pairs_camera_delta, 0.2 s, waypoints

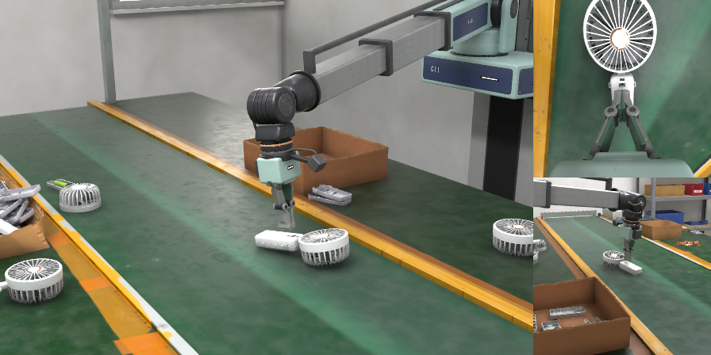R 39 86 1390, 13 97 21, -60 25 -76, 0. Camera 558, -1 -95 -30

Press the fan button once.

position x=+2 y=+11 z=+1 rotation rx=+0.8 ry=-0.2 rz=+0.7
